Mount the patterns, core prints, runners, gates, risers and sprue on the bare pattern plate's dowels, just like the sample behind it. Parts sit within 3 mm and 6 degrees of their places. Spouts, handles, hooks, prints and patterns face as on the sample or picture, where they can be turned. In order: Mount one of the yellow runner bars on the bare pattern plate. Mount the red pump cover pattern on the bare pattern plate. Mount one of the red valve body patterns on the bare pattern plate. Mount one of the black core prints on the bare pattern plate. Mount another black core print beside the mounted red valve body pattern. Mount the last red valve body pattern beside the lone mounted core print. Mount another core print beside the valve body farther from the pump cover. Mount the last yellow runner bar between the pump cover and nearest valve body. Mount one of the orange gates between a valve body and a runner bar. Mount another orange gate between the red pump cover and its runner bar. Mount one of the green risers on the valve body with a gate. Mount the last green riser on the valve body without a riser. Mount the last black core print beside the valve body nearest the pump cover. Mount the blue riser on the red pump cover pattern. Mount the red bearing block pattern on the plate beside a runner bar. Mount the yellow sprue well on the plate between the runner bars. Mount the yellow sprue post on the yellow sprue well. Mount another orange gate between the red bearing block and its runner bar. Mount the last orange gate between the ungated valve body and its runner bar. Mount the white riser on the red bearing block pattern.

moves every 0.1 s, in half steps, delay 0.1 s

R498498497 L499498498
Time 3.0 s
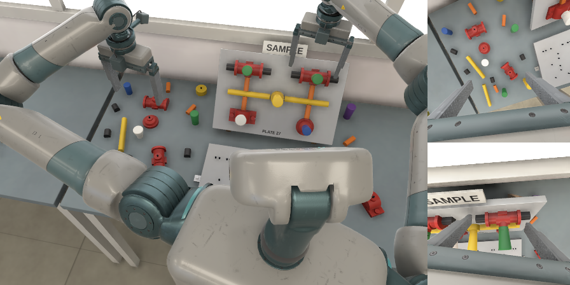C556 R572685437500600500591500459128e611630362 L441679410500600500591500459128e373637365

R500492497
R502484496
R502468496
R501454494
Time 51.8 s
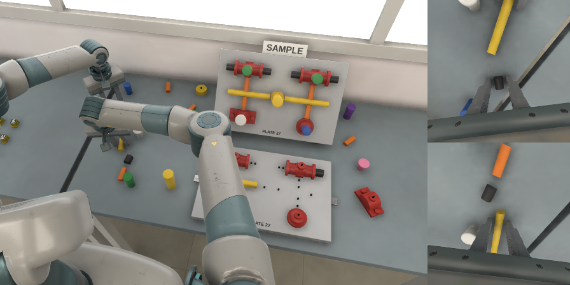C556 R413742412499596526400500496033e493668364 L401743452500600500415500448037e354649385

hold
hold
R500498497
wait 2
R502486496 L500490497
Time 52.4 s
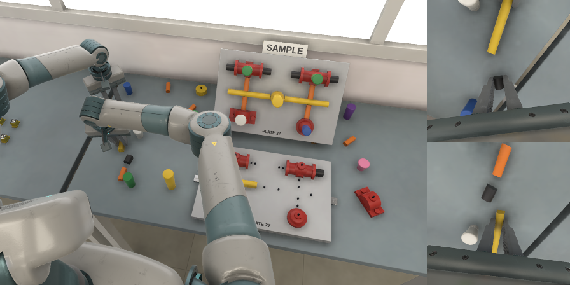C556 R413742412499597526400500496017e493668364 L401743452500600500414500449022e355649385

R503470498 L500480497
R508446497 L500464497
R514428492500498500500 L505450496
R532418479500492500500 L517438492500498500500
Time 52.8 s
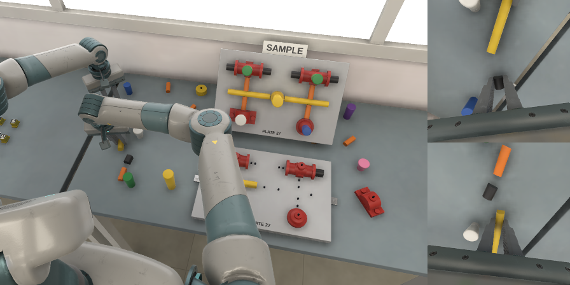C556 R413736412499597526400500496017e494664365 L401739452500600500414500449022e354647385

R555416466500486500500 L535426486500496500500e516460505
R584430452500478500500 L562420479498490501500e533452508
R604446442500474500500 L586420471498486501500
R616470435499470498500 L601422464498482501500
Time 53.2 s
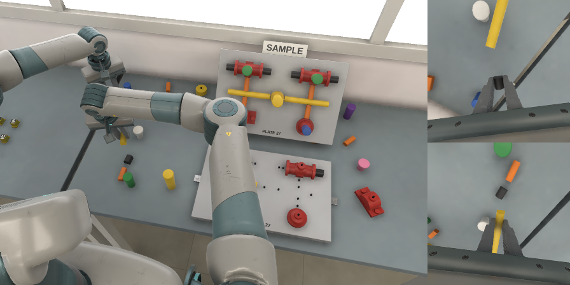C556 R423723406497596527401500487017e510657366 L408727450500600500416500446022e357639386

R622484433499468498500 L609426458500482500500
R624494432497468500500 L612432456500480500500e563462510
R625498433497468500500 L615442453500480500500e569462508
R626500435497468500500 L620452450500480500500
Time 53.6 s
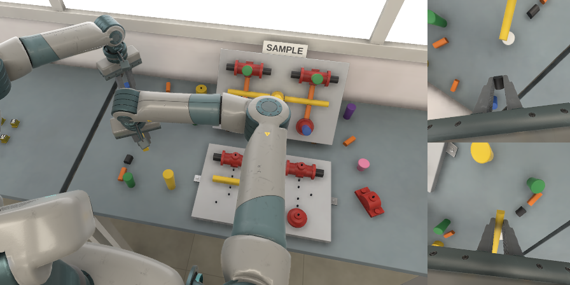C556 R443721396492596526405500469017e535656362 L426716444500600499422499437022e366632387

R628500437499466498500 L622464446500478500500
R629500438499466498500 L625476443499478498500
R628500441499468498500 L623488440499478498500e588492507
R630500443499468498500 L623496437500478500500e592492503
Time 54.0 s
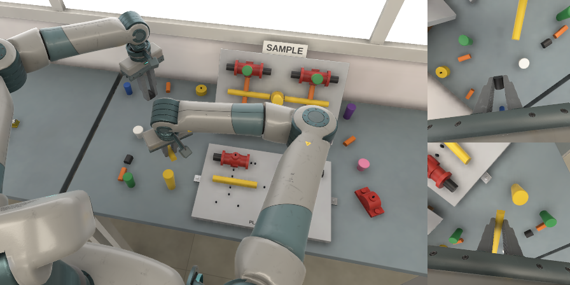C556 R464721386487596524413501451017e559656352 L447710436500600499431499427022e379628389

R629498445499468498500 L622498436500478500500e596494501
R630498447497468500500 L622498433500478500500e596500498
R630498450500468500500 L619498433500478500500e595500493
R630498453500468500500 L618498431500478497500e597500492
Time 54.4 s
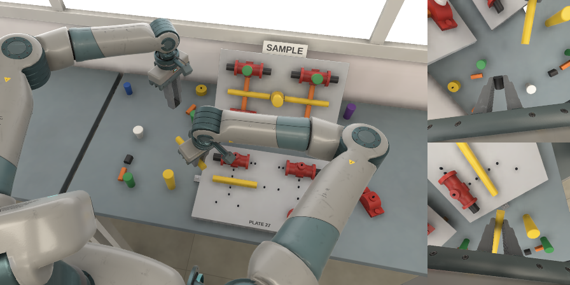C556 R487721377483596520424501435017e581655335 L468710425499600499441499419022e394627388

R630498453500468500500 L616498428500476497500
R631498454499468498500 L615498426500476497500
R630498457499468498500 L612498423500478500500
R632498459499466498500 L611498421500478500500e605502473
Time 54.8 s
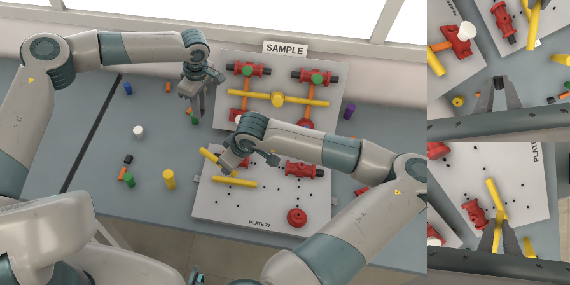C556 R509721370480596517437501422017e598654313 L488710413500600499453499412022e410627386

R631498461499466498500e559484376 L610500420500478500500e603500467
R631498461500466500500e550484380 L607504419502478499500e602504466
R632498463500468500500 L604512419500478497500e604514465
R632498466500468500500 L600530420500478497500e600526463
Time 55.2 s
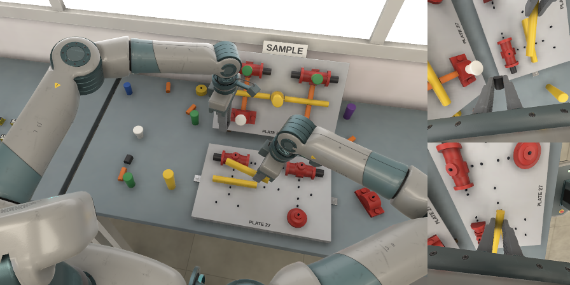C556 R532721364477596513454500411017e607651291 L507710400500600500465499406022e427626381

R632500469500468497500 L591550424499480498500e598540461
R625510473500470497500 L576570435500484500500
R613524477500472497500 L559582448500488500500
R585544483499478498500 L535584466502492499500
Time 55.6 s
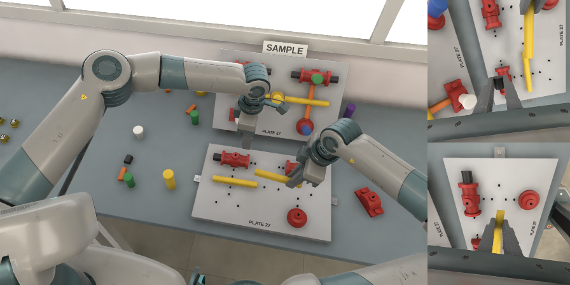C556 R554722359475596508470500405017e611650277 L523720388500600499475499403022e442634375

R558558487500484500500 L517580482
R530558493 L502564493500498497500
R512548496 L499546498
R503528498 L496524498
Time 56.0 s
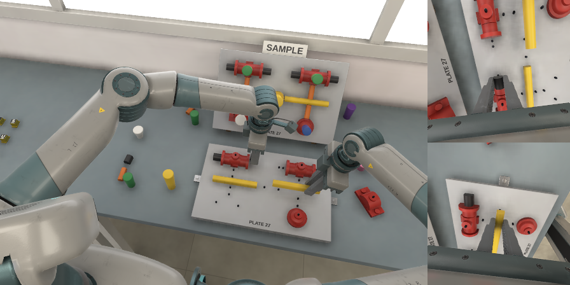C556 R564731357474596506479500402017e611653274 L526733385500600499478499402022e444642374

R498512497 L498510497
hold
hold
hold
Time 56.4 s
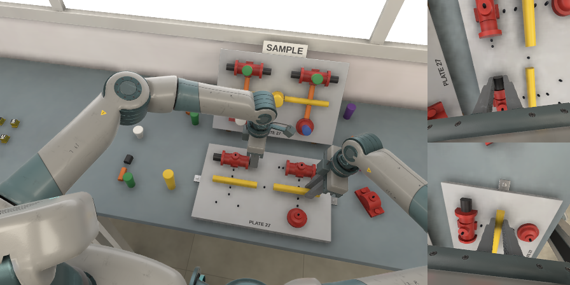C556 R565734357474596506479500402017e611653274 L526735385501600499478499402022e444643374

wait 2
R496498501 L494498499
R493496500 L493498500e508496497
Le508498497
hold
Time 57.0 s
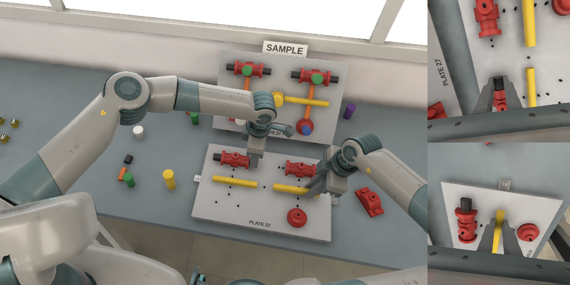C556 R564734357474596506479500402017e611653275 L526735386501600499478500402022e444642374

hold
hold
hold
R499500498
R500502500 L497500500501500502500
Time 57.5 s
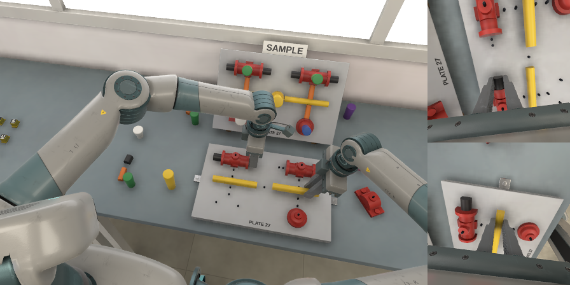C556 R564734357474596506479500402017e611654275 L526735386501600499478499402022e444642374

R499506498 L497506500
R499510498 L498512497
R499516498 L498516497
R499518498 L498518497
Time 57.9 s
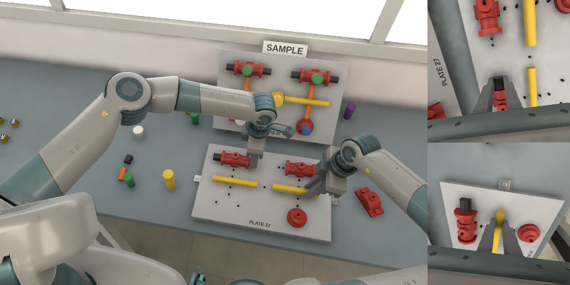C556 R564736357474596506479500402017e611654275 L526737386500600500478500402022e445643373

R499518498 L496518498
R499522498500500497500 L496520498
R499520498
hold
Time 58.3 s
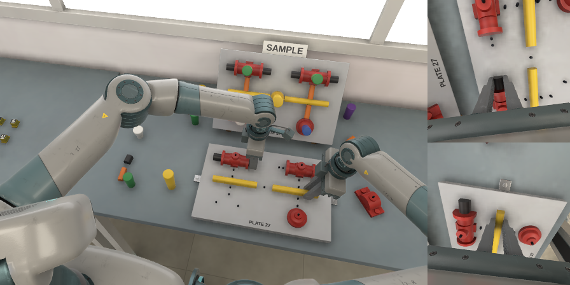C556 R564737357475597507479501402017e611655275 L526738386500600500478500402022e445644373

R499508498 L496508498
R499504498 L496504498
R499502498 L496502498
hold
hold
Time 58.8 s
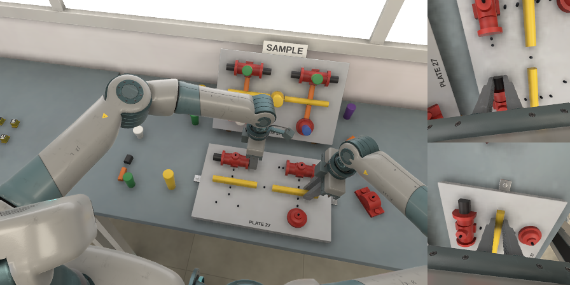C556 R564737357475597506479501402017e611655275 L526738386500600500478500402022e445644373

R499502498499500498510 L496502498498500501510
R499502498499500498507 L496502498498500501506
hold
hold
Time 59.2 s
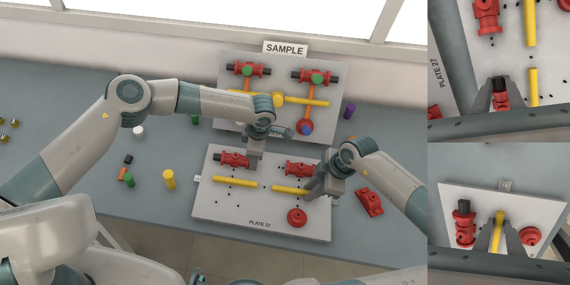C556 R564737357475597506479500402025e611655275 L526738386500600500478500402028e445644373

L498500497500500500500
R497492500 L498488497
R497480500503500500500 L498474497
R497462500 L496448498
R496444498e502480496 L493428500e496456501
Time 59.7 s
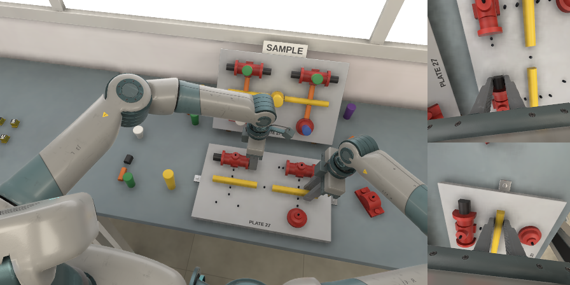C556 R564736357475597506479501402024e611654275 L526736386500600499478499402028e445642374

R496430498 L484412509501494502500
R496422501 L470406520501486502500
R488416507499498498500 L449408538501476504500
R478414517499492496500 L426414555501466504500
